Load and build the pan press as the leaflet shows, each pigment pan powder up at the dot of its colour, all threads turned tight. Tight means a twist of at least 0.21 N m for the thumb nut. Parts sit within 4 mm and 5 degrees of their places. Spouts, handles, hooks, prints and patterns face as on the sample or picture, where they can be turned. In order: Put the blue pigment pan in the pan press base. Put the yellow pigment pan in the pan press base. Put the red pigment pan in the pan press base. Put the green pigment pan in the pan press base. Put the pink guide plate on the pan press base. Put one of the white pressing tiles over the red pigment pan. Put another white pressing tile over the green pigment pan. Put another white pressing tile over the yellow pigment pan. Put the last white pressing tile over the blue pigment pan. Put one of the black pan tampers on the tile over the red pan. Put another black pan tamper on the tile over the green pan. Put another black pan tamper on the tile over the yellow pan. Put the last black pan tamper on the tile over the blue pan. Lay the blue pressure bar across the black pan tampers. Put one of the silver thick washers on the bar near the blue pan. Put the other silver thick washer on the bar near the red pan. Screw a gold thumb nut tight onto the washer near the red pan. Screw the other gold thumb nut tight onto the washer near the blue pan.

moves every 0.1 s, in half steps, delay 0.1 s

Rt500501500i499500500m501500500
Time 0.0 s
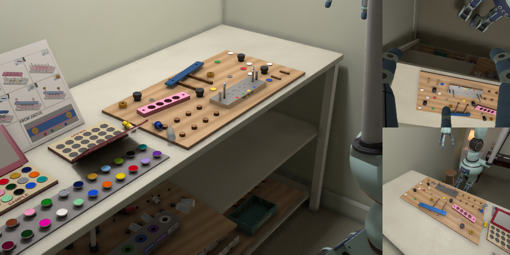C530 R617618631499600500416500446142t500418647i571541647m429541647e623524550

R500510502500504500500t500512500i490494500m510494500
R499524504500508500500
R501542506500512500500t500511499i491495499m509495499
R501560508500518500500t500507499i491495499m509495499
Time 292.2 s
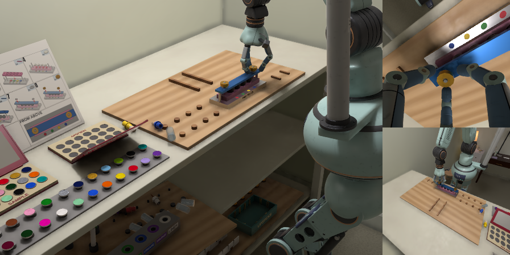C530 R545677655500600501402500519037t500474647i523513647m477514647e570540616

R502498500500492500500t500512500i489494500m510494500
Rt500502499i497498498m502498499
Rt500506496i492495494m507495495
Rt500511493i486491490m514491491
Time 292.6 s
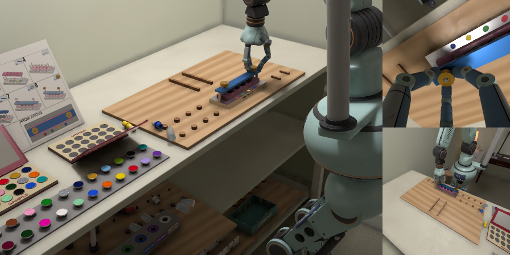C530 R545677655500600501401500516023t500481647i517510647m483510647e570540616

Rt500512493i485491491m515491491
hold
Rm513492492
R500498500500504500500
R500498500500524500500i487491492
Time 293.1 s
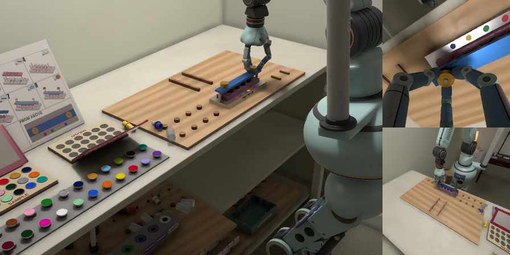C530 R545677655500600501401500516021t500481646i516510646m484510646e570540616

R500498500500546500500
R500498500500556500500
R500498498500556500500i485494493m511489494
R498500498500552500500m509487494
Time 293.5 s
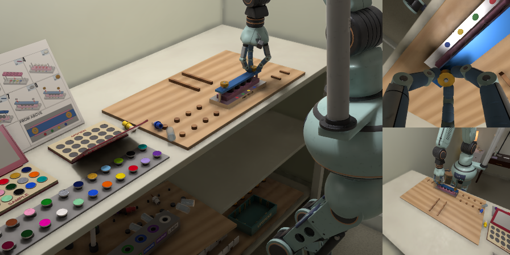C530 R545677655500600501412500547021t500481646i518506646m487513645e570540616

R498500498500546500500i483497493m507485494
R498500498500538502500t500512495i482499493m506483494
R498500498500528502500i483501493m506481493
Ri485503494m506479492
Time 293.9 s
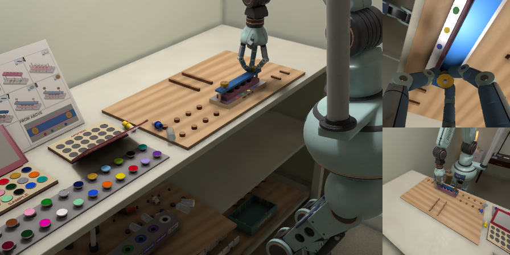C530 R545677655499600501430499572021t500481646i516503645m487515645e570540616

hold
R502500500500502500500i485504495m506478492
hold
Ri485506495
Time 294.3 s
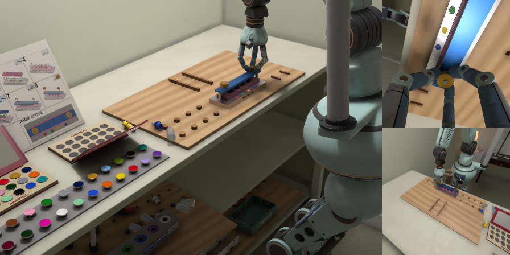C530 R545677655499600501433499574020t500482646i516504645m483510646e570540616

Ri484505494
Rt500508496i489500495m510491494
Rt500503499i496501499m503496498
Rt500499500i501500500m499501500
Rt500497500i502502500m497501500
Rt500495500i504503500m495502500
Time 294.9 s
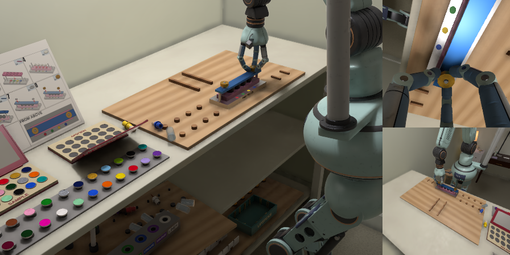C530 R545677655499600500433499574023t500481646i518504646m482512646e570540616

Rt500492500i507508500m493503500
Ri506508501m496502501
Ri504506501
hold
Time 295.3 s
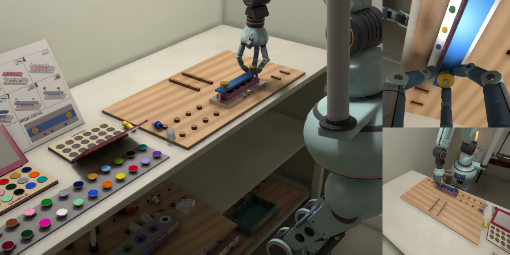C530 R545677655499600501433499574038t500473646i523512646m476514646e570540616

hold
R500482500
R500460500t500500501
R500440498
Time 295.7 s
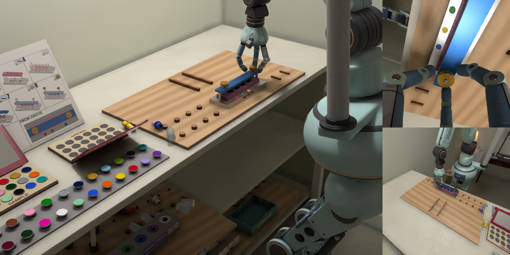C530 R545675655499600500433499574039t500472646i524513646m476514647e572538614

R500432498i500501500
R500442500
R500464502
R500482502
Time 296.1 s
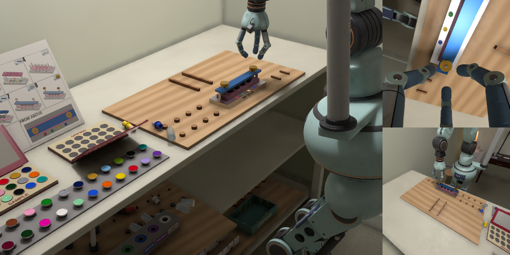C530 R545662655499600501433499574039t500472647i524514646m476514647e577533606

hold
hold
hold
hold
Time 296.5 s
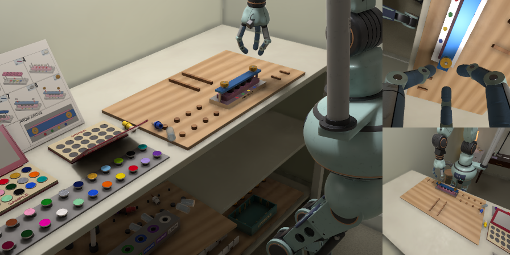C530 R545661655499600500433499574039t500472647i524514646m476514647e577533606

hold
hold
hold
hold
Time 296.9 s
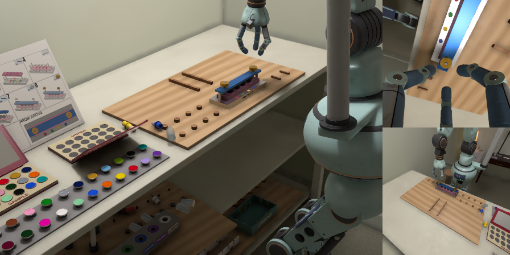C530 R545661655499600500433499574039t500472647i524514646m476514647e577533606

hold
hold
hold
hold
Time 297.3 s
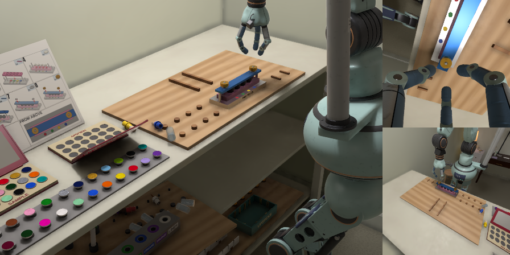C530 R545661655499600500433499574039t500472647i524514646m476514647e577533606

done
